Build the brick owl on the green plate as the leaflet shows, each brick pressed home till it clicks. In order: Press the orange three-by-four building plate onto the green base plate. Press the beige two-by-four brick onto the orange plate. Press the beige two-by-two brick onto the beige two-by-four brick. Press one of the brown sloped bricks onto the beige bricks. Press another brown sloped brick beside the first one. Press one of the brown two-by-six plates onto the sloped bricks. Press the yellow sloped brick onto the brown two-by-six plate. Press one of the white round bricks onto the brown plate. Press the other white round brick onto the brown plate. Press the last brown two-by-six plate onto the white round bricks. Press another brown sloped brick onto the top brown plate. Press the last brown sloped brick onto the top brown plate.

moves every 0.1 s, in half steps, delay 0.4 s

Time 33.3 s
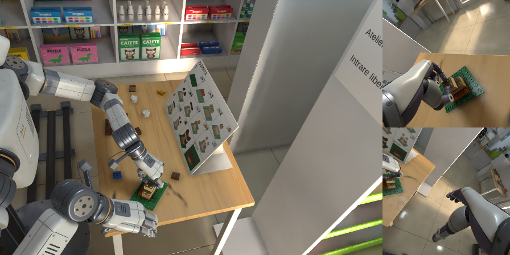C547 R487693338500600500597500525096t515488623i521606624m504606625r487607622l472604602e423674265 L496746405502600502410501544008t518469607i518438608m506455563r490457556l478458551e440717489

hold
L500508500e500496504
L500514500
L501516502
L499520503t500491496
L501522502
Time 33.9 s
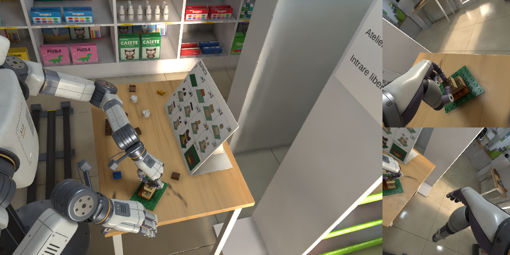C547 R487693338500600500597500525096t515488623i521606624m504606625r487607622l472604602e423674265 L496747405502600502410501544008t518469606i518438608m506455563r490457556l478458551e440716489

L500524500
L500524500
hold
L500518500
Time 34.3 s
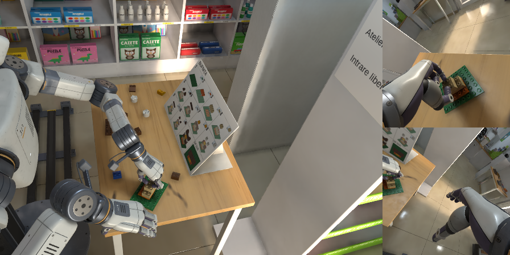C547 R486693338500600500597500525096t515488623i521606624m504606625r487607622l472604602e423674265 L496748405503600501410502544008t518469606i518438608m506455563r490457556l478458551e439717489

L500512500
L500508500
L500504500
hold
L500504500
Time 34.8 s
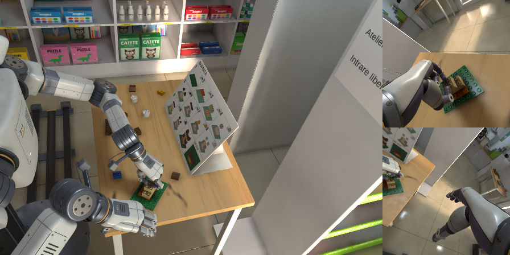C547 R486693338500600500597500525096t515488623i521606624m504606625r487607622l472604602e423674265 L496748405503600501410502544008t518469606i518438607m506455563r490457556l478458551e439717489

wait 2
L500502500t500495498i501505498
L500500500t500500499i500501500
L500498500t500502500i500498500
L500494500t500505500i500495500
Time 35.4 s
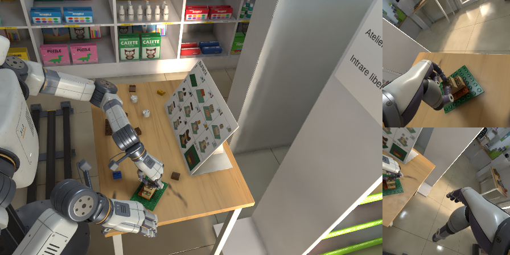C547 R487693338500600500597500525096t515488623i521606624m504606625r487607622l472604602e423674265 L496748405502600502410501544008t518470606i518438608m506455563r490457556l478458551e440717489

L501480502t499511500i499488500m500501503r500501502l500501501
L508468507500498500500i499489500m500501507r500503503l501503503
L537476528500490500500m500502507r500502506l500501504
L569494550498482501500m500501507r500501504l500501503
L586512566496476502500t499501500m500500505r500500503l500499504
L588524565496476502500m500499504r500500502l501501505
